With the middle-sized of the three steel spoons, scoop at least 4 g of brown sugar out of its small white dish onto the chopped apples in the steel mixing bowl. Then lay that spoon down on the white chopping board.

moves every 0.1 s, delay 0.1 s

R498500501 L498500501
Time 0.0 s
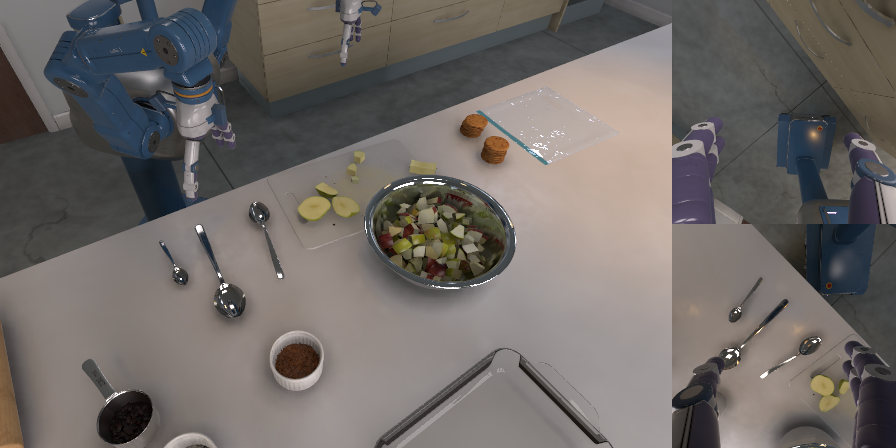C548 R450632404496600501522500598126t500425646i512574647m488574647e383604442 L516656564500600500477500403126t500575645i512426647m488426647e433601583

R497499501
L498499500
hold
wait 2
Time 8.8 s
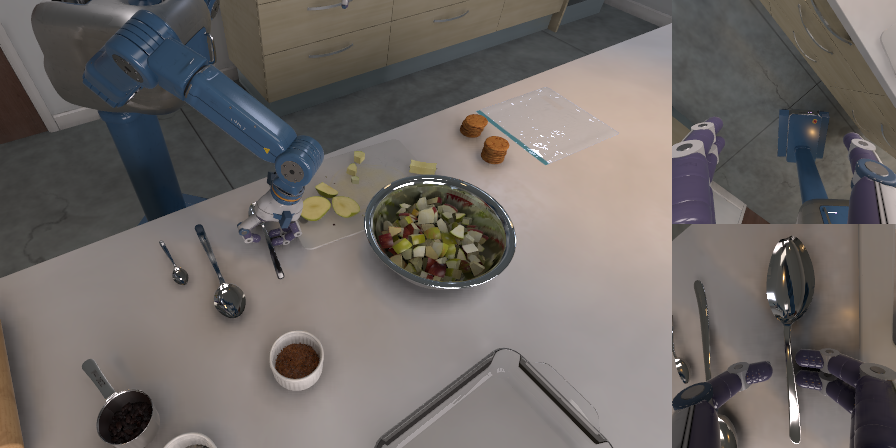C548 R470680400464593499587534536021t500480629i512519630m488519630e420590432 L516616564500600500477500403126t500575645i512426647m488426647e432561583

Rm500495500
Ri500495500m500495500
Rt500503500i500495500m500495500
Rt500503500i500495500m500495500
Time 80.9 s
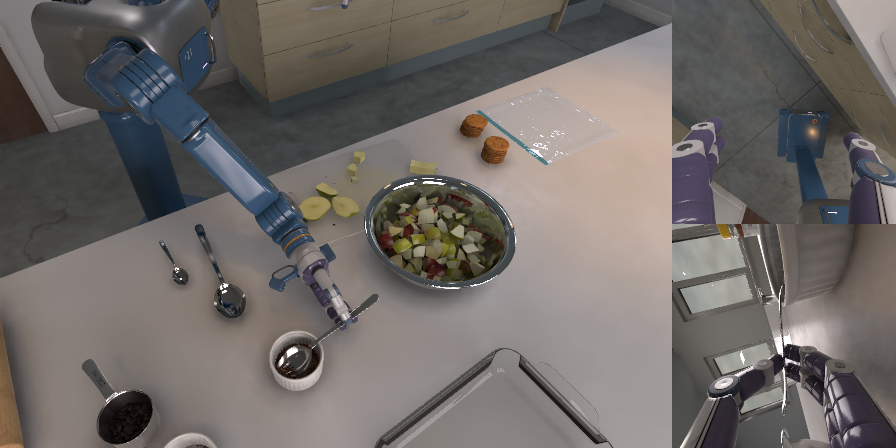C548 R512667347554520418506596527000t500493644i512506646m488506646e420602423 L516616564500600500477500403126t500575645i512426647m488426647e432561583

hold
hold
hold
hold
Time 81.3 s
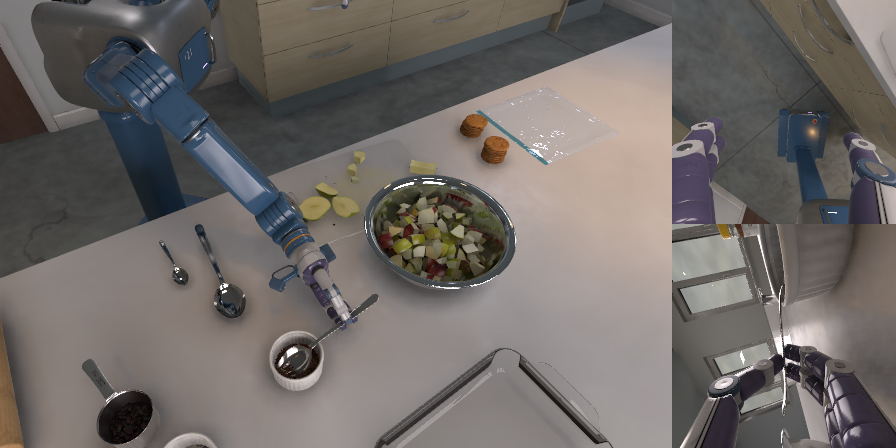C548 R512667347554520418506596527000t500493644i512506646m488506646e420602423 L516616564500600500477500403126t500575645i512426647m488426647e432561583

hold
hold
hold
hold
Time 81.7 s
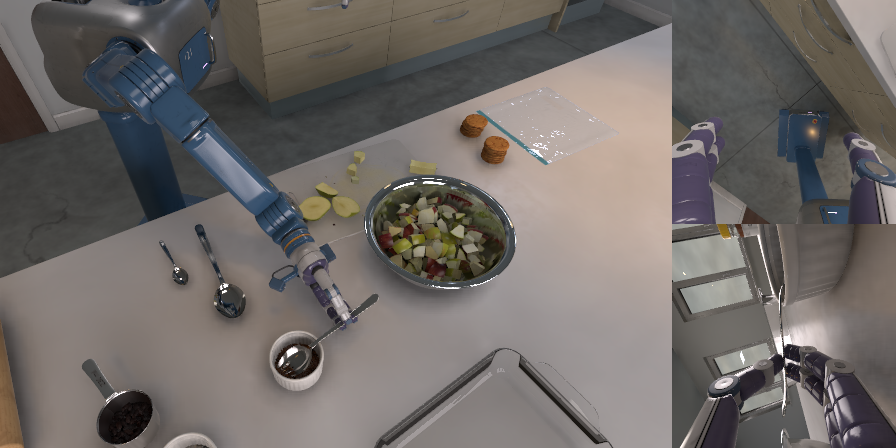C548 R512667347554520418506596527000t500493644i512506646m488506646e420602423 L516616564500600500477500403126t500575645i512426647m488426647e432561583

hold
hold
hold
hold
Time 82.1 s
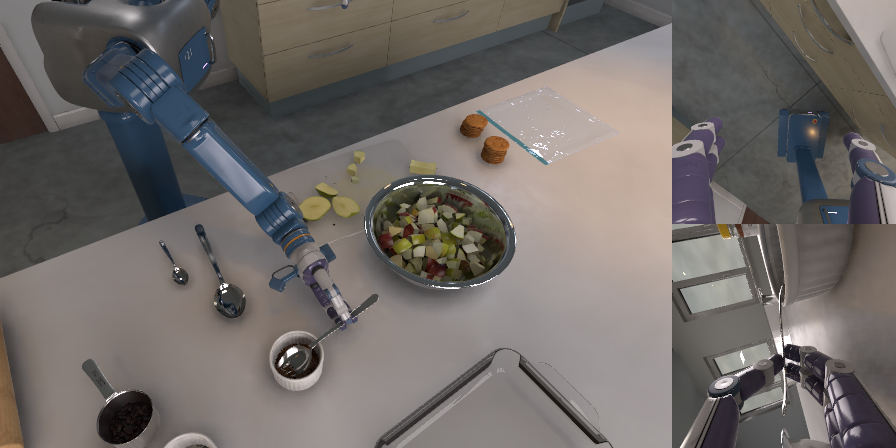C548 R512667347554520418506596527000t500493644i512506646m488506646e420602423 L516616564500600500477500403126t500575645i512426647m488426647e432561583

hold
hold
hold
hold
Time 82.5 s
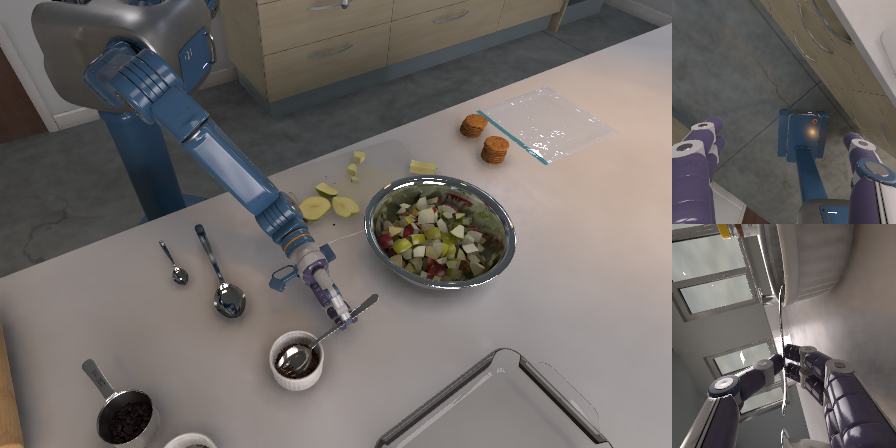C548 R512667347554520418506596527000t500493644i512506646m488506646e420602423 L516616564500600500477500403126t500575645i512426647m488426647e432561583

hold
hold
hold
hold
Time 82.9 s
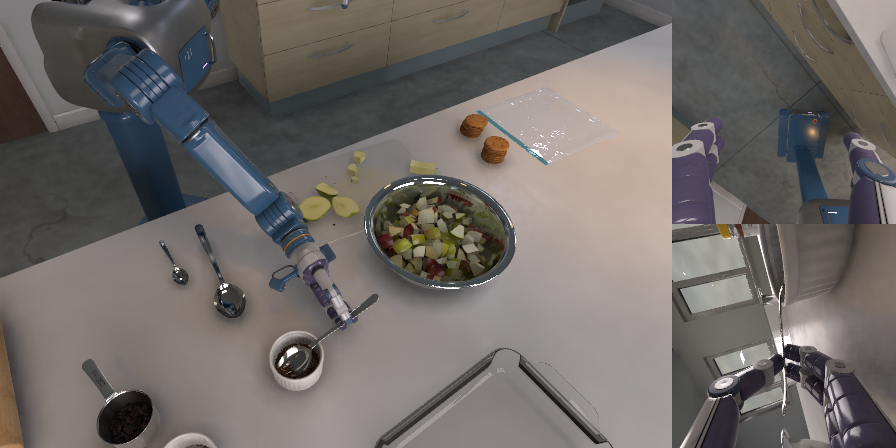C548 R512667347554520418506596527000t500493644i512506646m488506646e420602423 L516616564500600500477500403126t500575645i512426647m488426647e432561583

hold
hold
hold
hold
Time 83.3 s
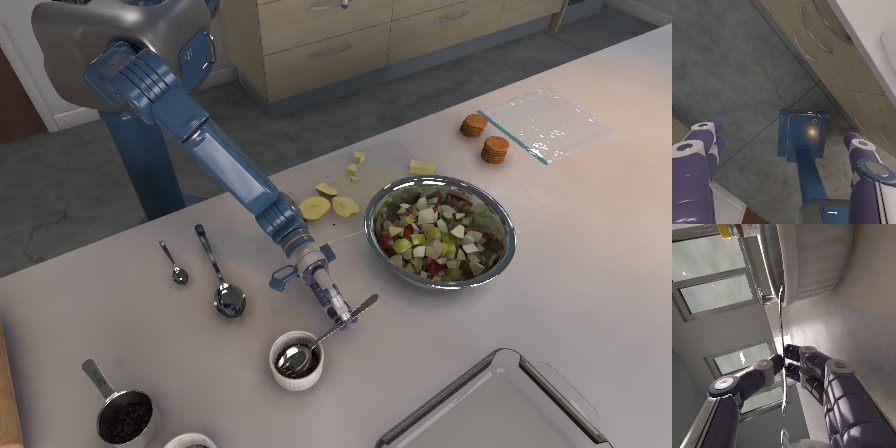C548 R512667347554520418506596527000t500493644i512506646m488506646e420602423 L516616564500600500477500403126t500575645i512426647m488426647e432561583

hold
hold
hold
hold
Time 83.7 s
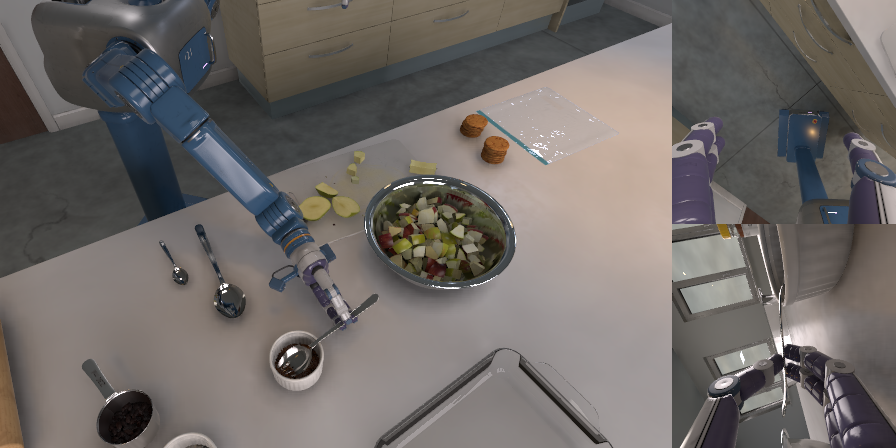C548 R512667347554520418506596527000t500493644i512506646m488506646e420602423 L516616564500600500477500403126t500575645i512426647m488426647e432561583

hold
hold
hold
hold
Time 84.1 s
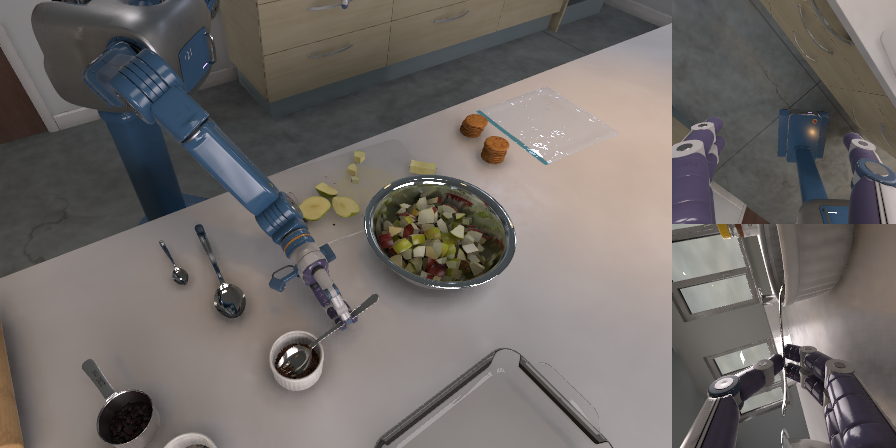C548 R512667347554520418506596527000t500493644i512506646m488506646e420602423 L516616564500600500477500403126t500575645i512426647m488426647e432561583

hold
hold
hold
hold
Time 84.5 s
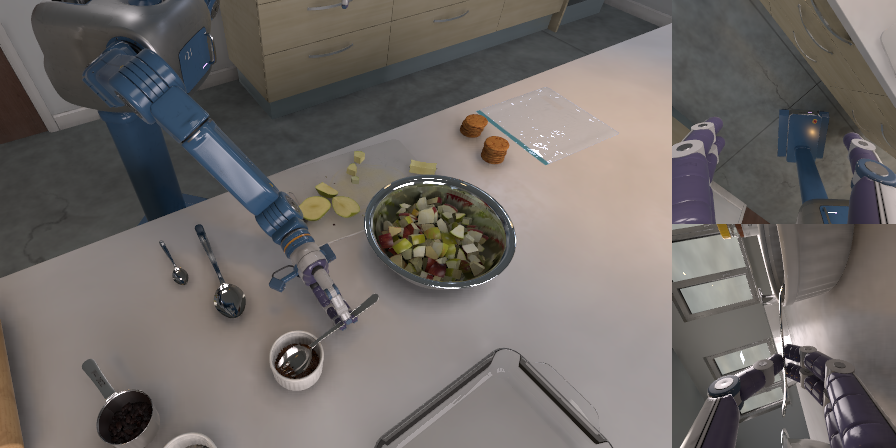C548 R512667347554520418506596527000t500493644i512506646m488506646e420602423 L516616564500600500477500403126t500575645i512426647m488426647e432561583

hold
hold
hold
hold
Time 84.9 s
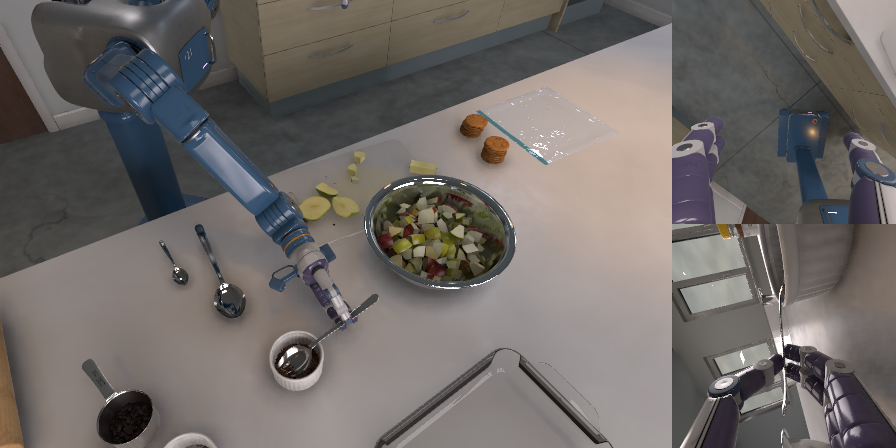C548 R512667347554520418506596527000t500493644i512506646m488506646e420602423 L516616564500600500477500403126t500575645i512426647m488426647e432561583

hold
hold
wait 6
R496495500502501499500
R496491501505501497500
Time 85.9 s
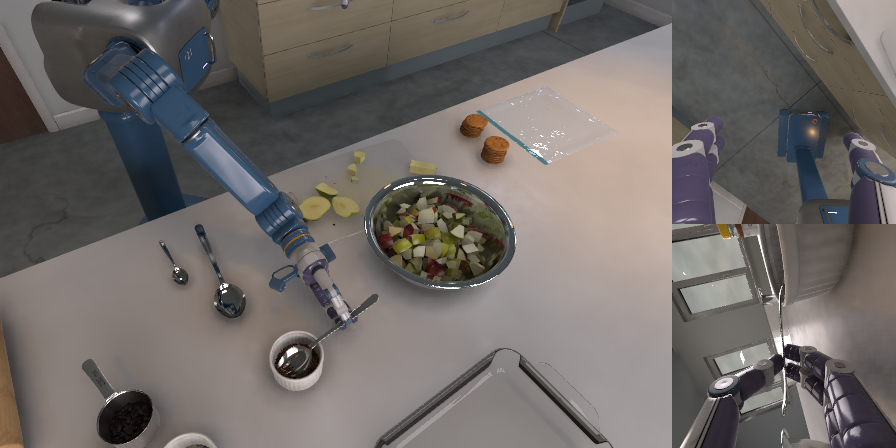C548 R512667347554520418506596527000t500493644i512506646m488506646e420602423 L516616564500600500477500403126t500575645i512426647m488426647e432561583

R497486502507502494500
R497483502509502492500
R496482500509503490500
R494481497509504489500
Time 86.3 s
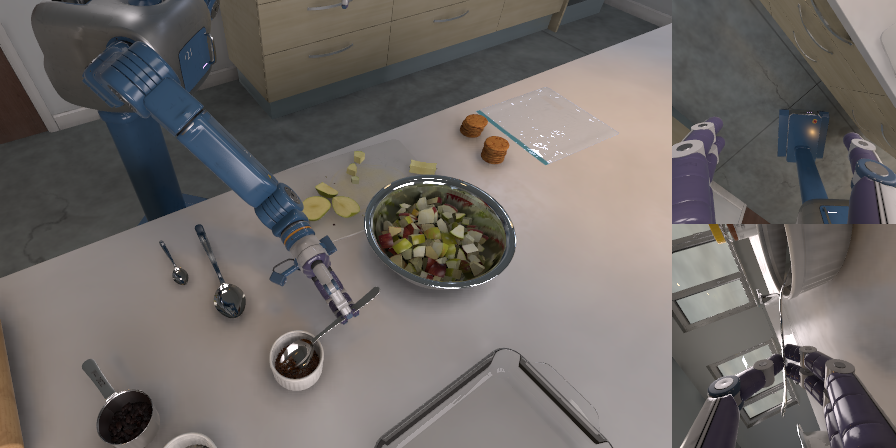C548 R512662348554523419514592536000t500493644i512506646m488506646e417598423 L516616564500600500477500403126t500575645i512426647m488426647e432561583

R493480494508505487500
R492481491507507486500
R490481490506507486500
R489482490506507485500
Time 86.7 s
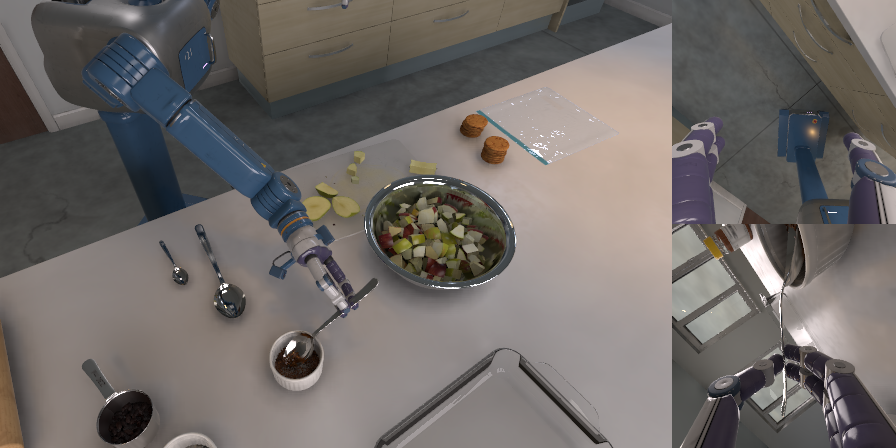C548 R512655347554523419531584545000t500493644i512506646m488506646e414595423 L516616564500600500477500403126t500575645i512426647m488426647e432561583

R487482490506508485500t500528482i500474484m500474485
R487484491506508485500
R487486493505508485500
R487487494505508484500
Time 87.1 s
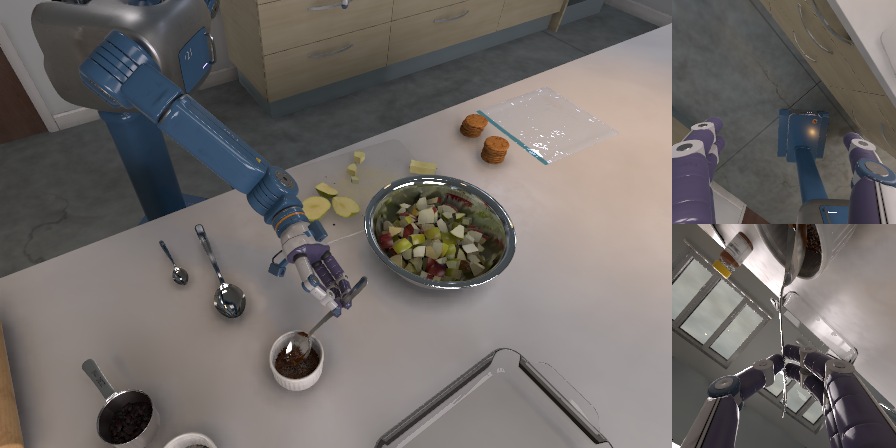C548 R508647342549519415556568548000t500493644i512506646m488506646e411594422 L516616564500600500477500403126t500575645i512426647m488426647e432561583

R487488494505507484500
R486489495504507484500
R486491496504508485500
R487492496504507486500
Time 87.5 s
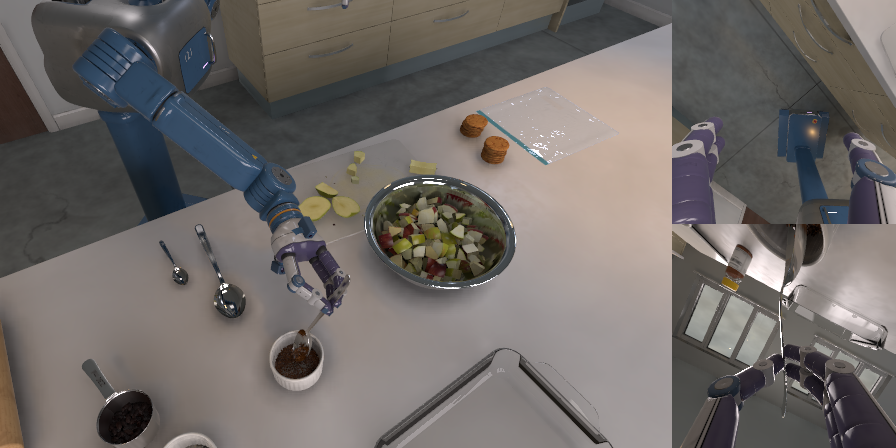C548 R504643340544514411575548545000t500493644i512506646m488506646e409593421 L516617564500600500477500403126t500575645i512426647m488426647e432561583

R489494497503506489500
R491496498502504493500
hold
R495498500500501499500
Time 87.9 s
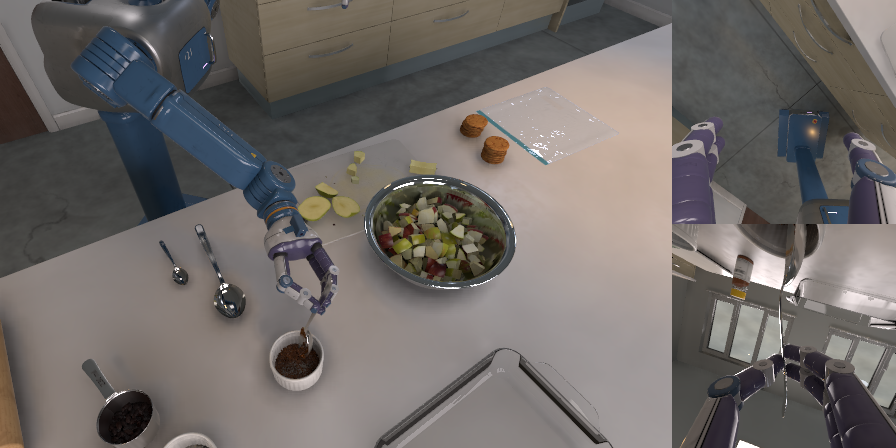C548 R501641339539512409585533541000t500493644i512506646m488506646e409592422 L516617564500600500477500403126t500575645i512426647m488426647e432561583

hold
hold
hold
hold
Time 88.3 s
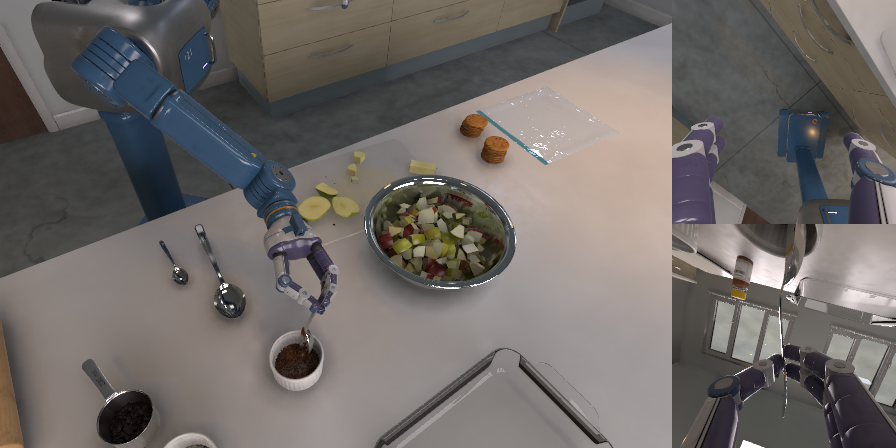C548 R501640339539511409586531540000t500493644i512506646m488506646e409592422 L516617564500600500477500403126t500575645i512426647m488426647e432561583

R495501499
R495503499
R495505500
R495506500499501500500
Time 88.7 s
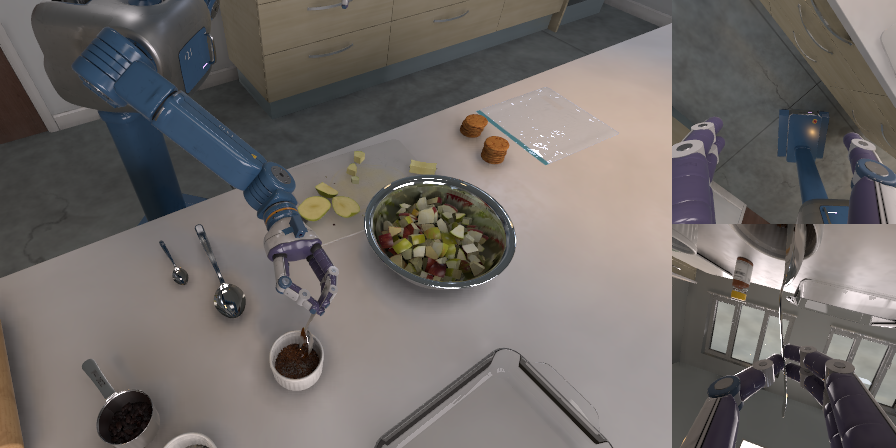C548 R501641339539511409586532540000t500493644i512506646m488506646e409593421 L516616564500600500477500403126t500575645i512426647m488426647e432561583

R495505500
R496504500500500501500
R498504500499498504500
R501503501498498508500
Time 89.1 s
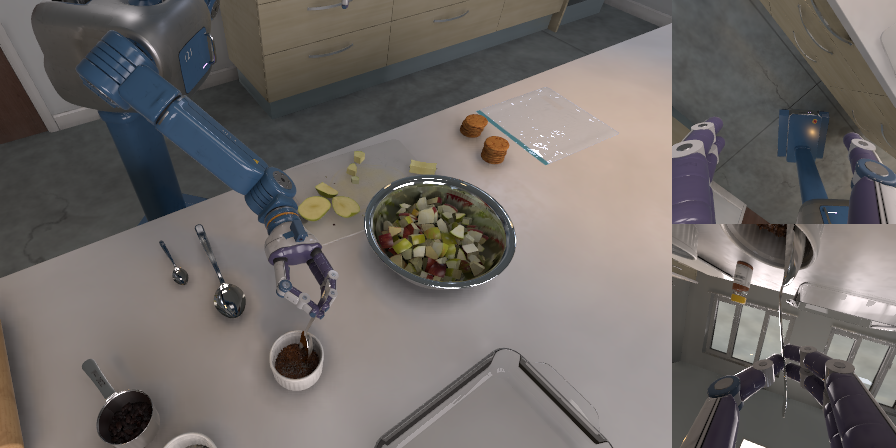C548 R501644339539511408586532540000t500493644i512506646m488506646e411594421 L516617564500600500477500403126t500575645i512426647m488426647e432561583

R505503503497497512500
R508505504496496515500
R508506504496496515500
R506506504496497514500
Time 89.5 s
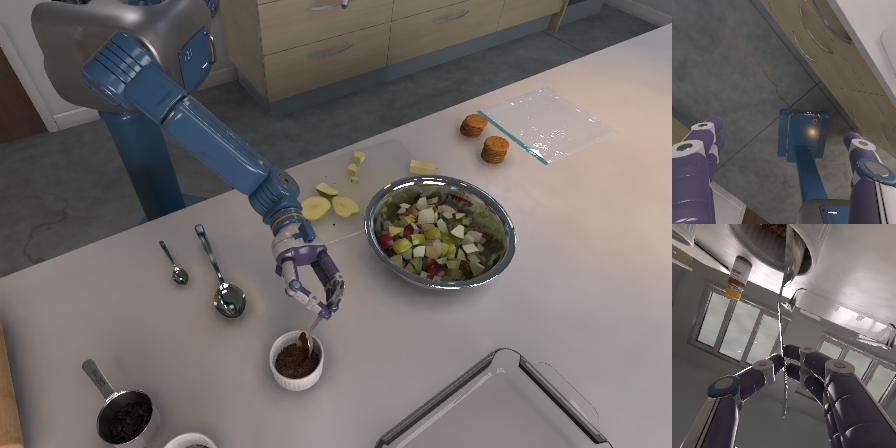C548 R504646340541514410577547542000t500493644i512506646m488506646e413595423 L516616564500600500477500403126t500575645i512426647m488426647e432561583

R505506504497497513500
R503506503497496512500
R502506503497496511500
R500506502497497510500
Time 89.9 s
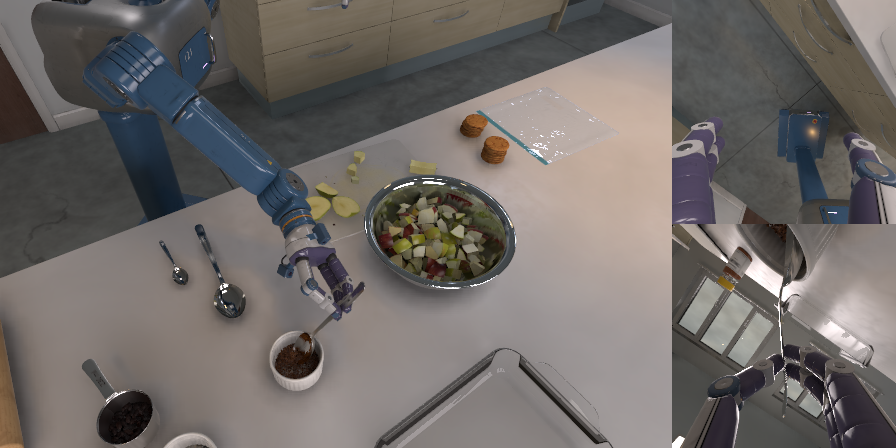C548 R509650342543517412564563544000t500493644i512506646m488506646e417596424 L516617564500600500477500403126t500575645i512426647m488426647e432561583

R498505502498498508500
R496503501499499506500
R494501499499499504500
R492501498499499503500
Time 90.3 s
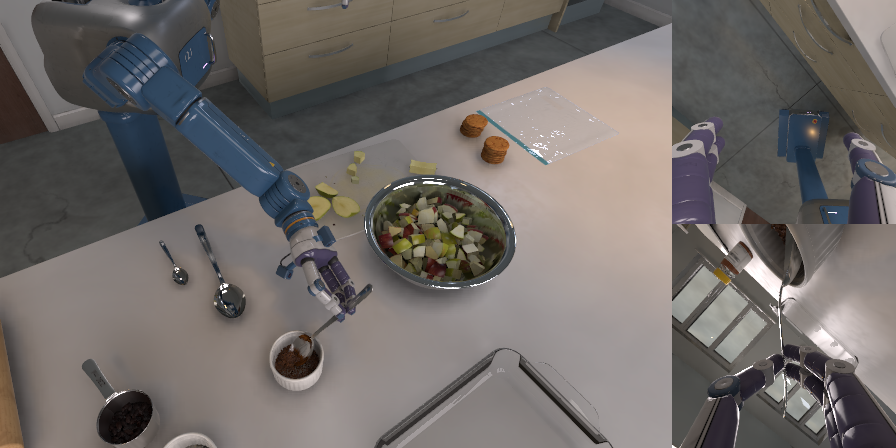C548 R510652343544520413554572544000t500493644i512506646m488506646e418596425 L516617564500600500477500403126t500575645i512426647m488426647e432561583

R490501498
R489500498500500502500
R490500498500500502500
R491500498499500502500
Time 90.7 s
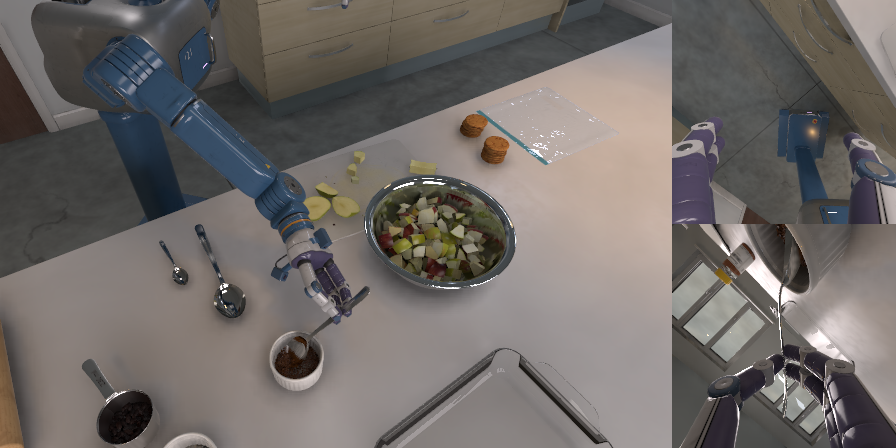C548 R508653342545521413551574544000t500493644i512506646m488506646e416596423 L516616564500600500477500403126t500575645i512426647m488426647e432561583

R492501498499499502500
R493501499499499503500
R495503500498500505500
R497505502498500506500
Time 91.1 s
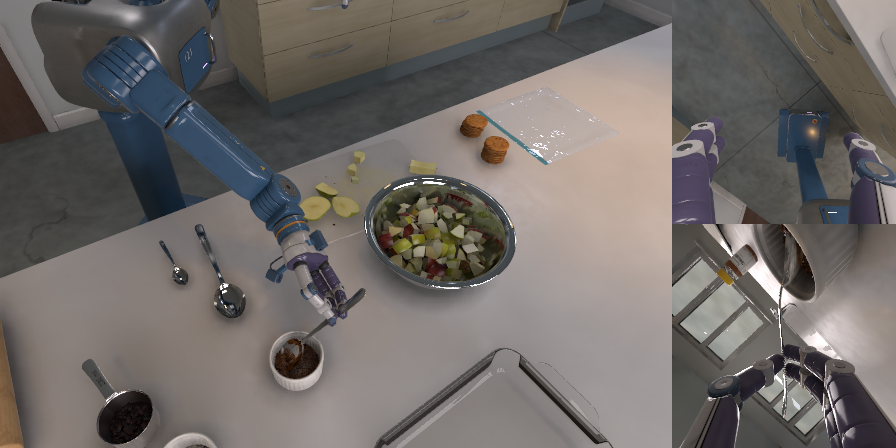C548 R507654342546521414548576544000t500493644i512506646m488506646e414596422 L516617564500600500477500403126t500575645i512426647m488426647e432561583

R500506503497499508500
R501507504496498510500
R502509505496498510500
R501508505496498510500
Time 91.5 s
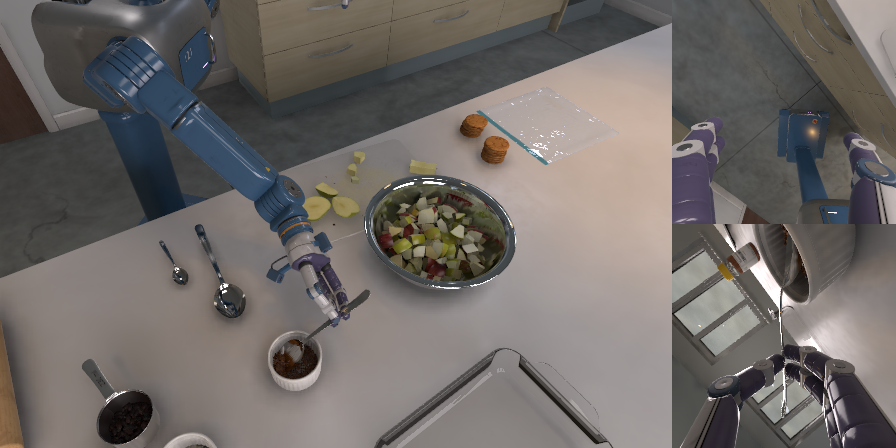C548 R508657343545523414538583541000t500493644i512506646m488506646e417597423 L516617564500600500477500403126t500575645i512426647m488426647e432561583

R500505504496498509500
R500503504496498508500
R500501504496498508500
R499499504496499508500
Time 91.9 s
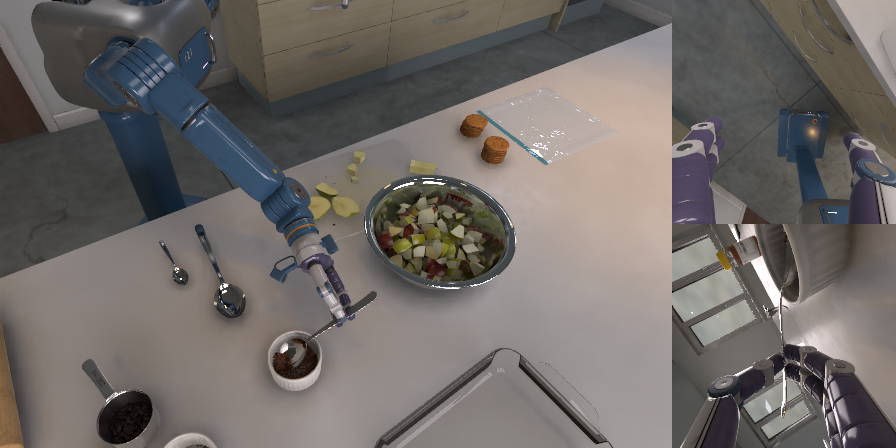C548 R511660345545524414525589537000t500493644i512506646m488506646e420598425 L516617564500600500477500403126t500575645i512426647m488426647e432561583

R499499505495498509500
R500500505495498510500
R500502506494497511500
R500503506493497512500
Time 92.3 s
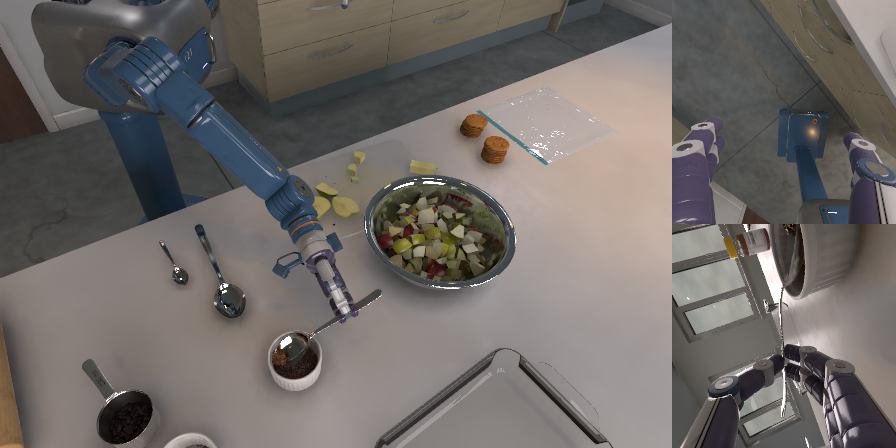C548 R512661347544524414511594532000t500493644i512506646m488506646e422598427 L516616564500600500477500403126t500575645i512426647m488426647e432561583

R500504506492497514500
R500502506492496514500
R499500506492496514500
R497499505491496513500
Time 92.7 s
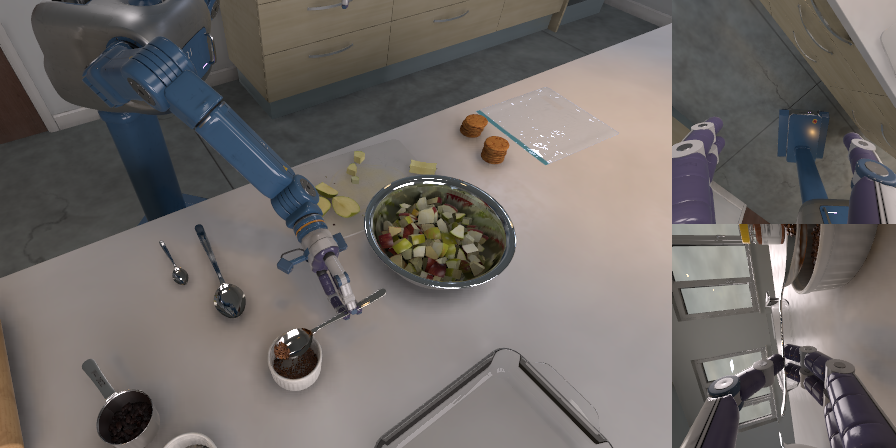C548 R514662350545523414491597522000t500493644i512506646m488506646e425599429 L516617564500600500477500403126t500575645i512426647m488426647e432561583

R497496504490496512500
R496493503489496511500
R496491502488496511500
R495490501489496509500
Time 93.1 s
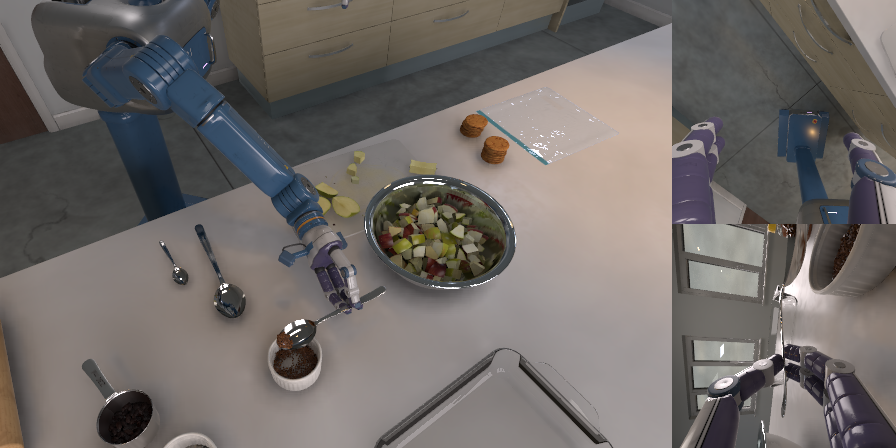C548 R515661352547519414473596507000t500493644i512506646m488506646e425599429 L516616564500600500477500403126t500575645i512426647m488426647e432561583

R495491500491497506500
R494494499494498504500
R495497499
R496498500499500501500
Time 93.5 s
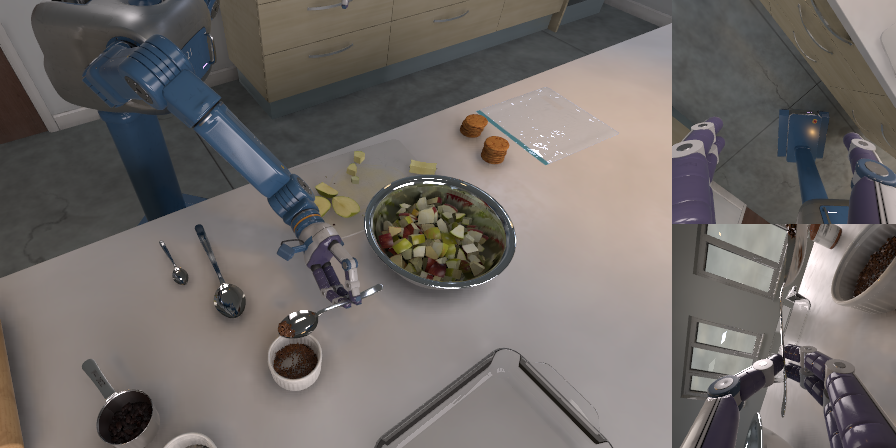C548 R514658353549513414463593493000t500493644i512506646m488506646e423598428 L516616564500600500477500403126t500575645i512426647m488426647e432561583

R497498500
hold
hold
hold
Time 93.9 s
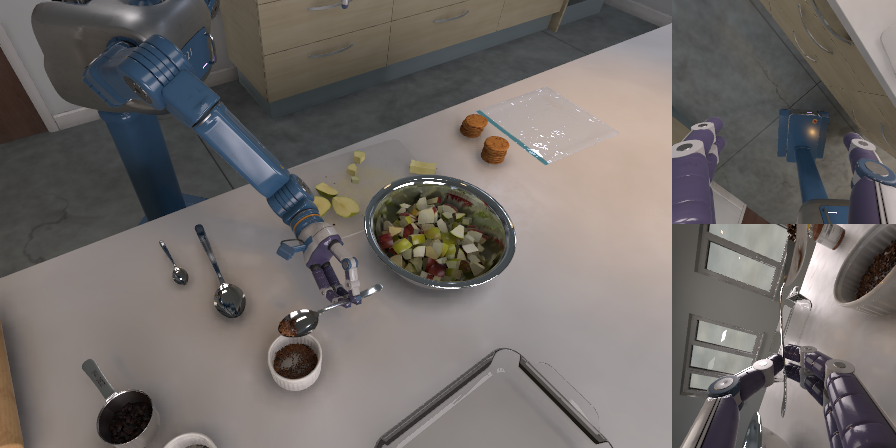C548 R514658353549513414462592492000t500493644i512506646m488506646e423598428 L516617564500600500477500403126t500575645i512426647m488426647e432561583

hold
hold
hold
R499491504500500500500
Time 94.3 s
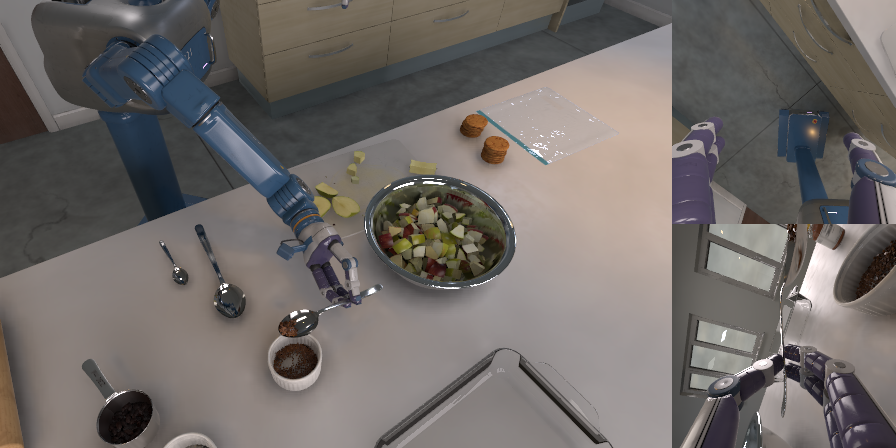C548 R514658353549513414462592492000t500493644i512506646m488506646e423598428 L516616564500600500477500403126t500575645i512426647m488426647e432561583

R503483508500499499500
R507474515500498499500
R511468520501497498500
R514466524501497498500
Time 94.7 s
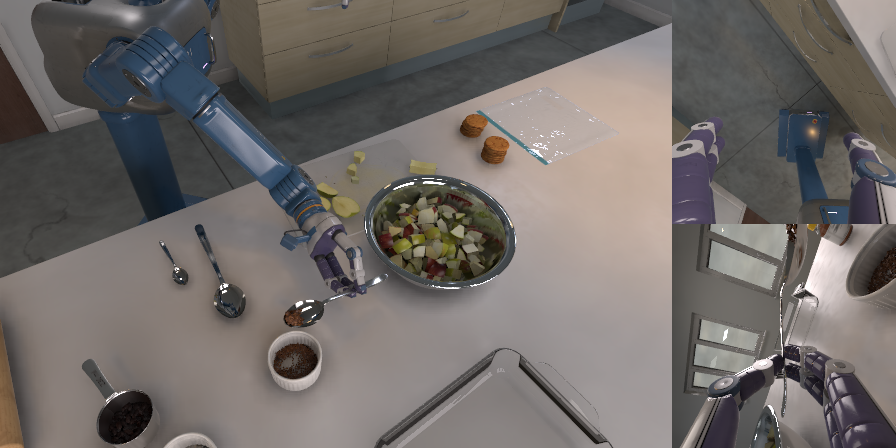C548 R517652356551512415464593492000t500493644i512506646m488506646e423594430 L516617564500600500477500403126t500575645i512426647m488426647e432561583

R515470525501496498500
R516478526501496498500
R515487526501496498500
R517494528501496499500
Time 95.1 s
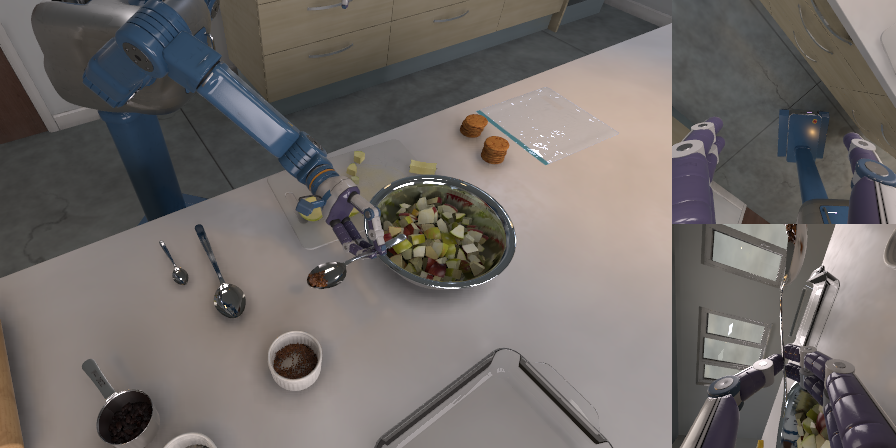C548 R525640367556512418467594491000t500493644i512506646m488506646e424587438 L516616564500600500477500403126t500575645i512426647m488426647e432561583

R518497529501496499500
R520498533501495499500
R521499535501495498500
R522499537501495498500
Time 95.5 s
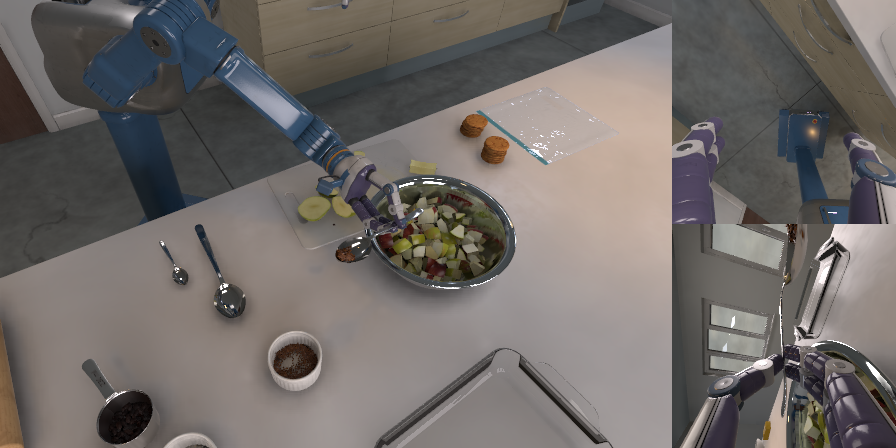C548 R535639380562513422470595491000t500493644i512506646m488506646e429586447 L516617564500600500477500403126t500575645i512426647m488426647e432561583

R523500538501494499500
R523500538501494499500
R523500538501494498500
R522500537501494498500
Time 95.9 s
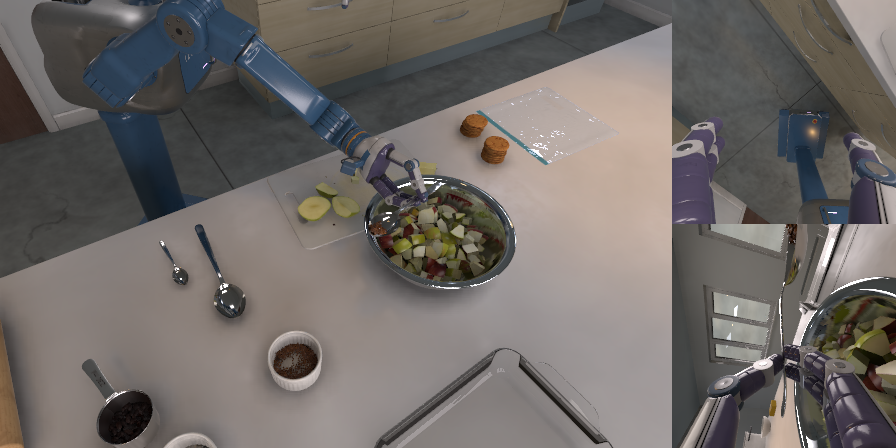C548 R546639396568512428472596490000t500493644i512506646m488506646e435587458 L516617564500600500477500403126t500575645i512426647m488426647e432561583

R521500536501495499500
R520499534501495499500
R517500531502495498500
R514500527502496498500
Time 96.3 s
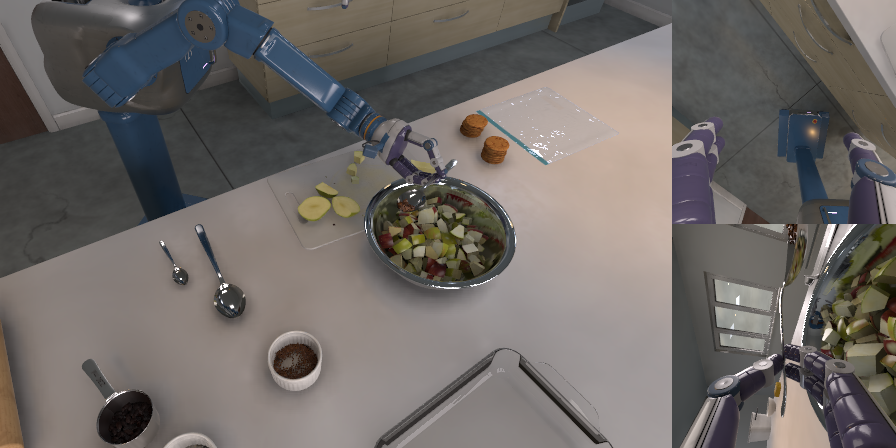C548 R557639412574512433475596490000t500493644i512506646m488506646e441590467 L516617564500600500477500403126t500575645i512426647m488426647e432561583

R512500524502497498500
R509498518503497498500
R505498514503498497500
R502497509504499497500
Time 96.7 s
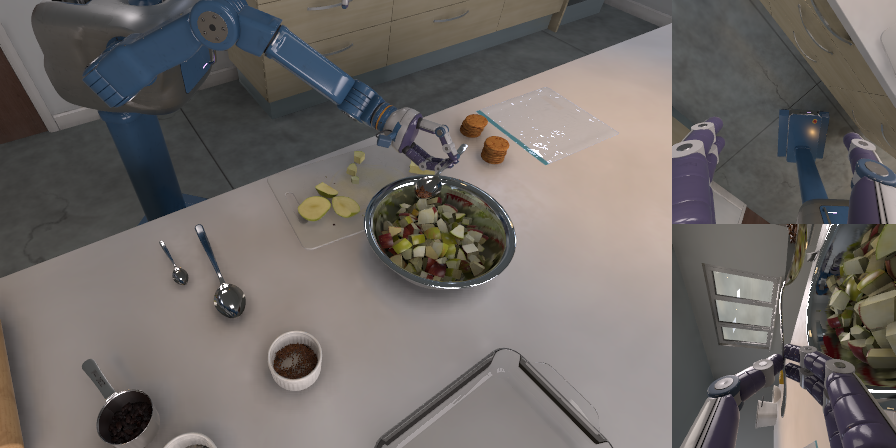C548 R564640422577512437479597493000t500493644i512506646m488506646e444594473 L516617564500600500477500403126t500575645i512426647m488426647e432561583

R500496505506500496500
R499492501510501493500
R498489499513502491500
R496486496514503490500
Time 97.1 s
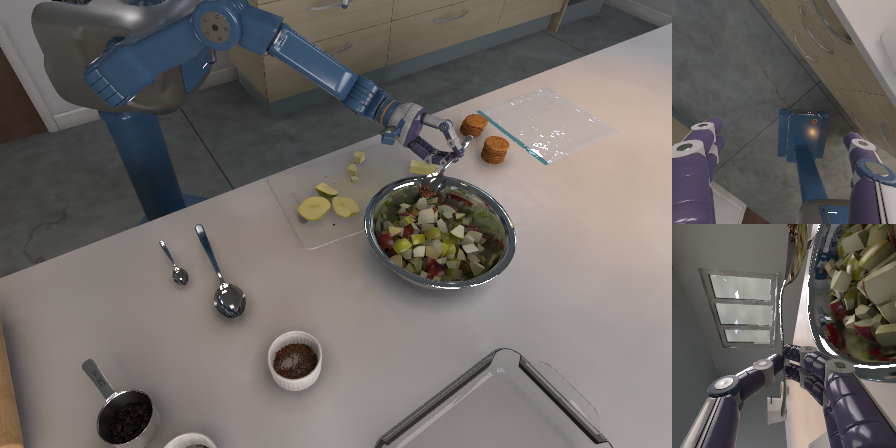C548 R567638425578513439486599502000t500493644i512506646m488506646e444594474 L516617564500600500477500403126t500575645i512426647m488426647e432561583

R495486495515504490500
R495486493515504490500
R494486492515503489500
R492487491515503488500
